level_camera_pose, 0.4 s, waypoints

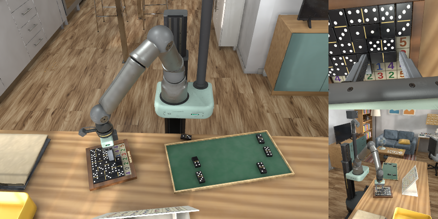R -258 873 713, 0 100 0, -29 0 96, 59. Base. Camera 912, -2 66 75, 100 3 0
R435718428500600500471500596059 B500500500

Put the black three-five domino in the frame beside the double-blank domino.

R439713427500600500469500595059
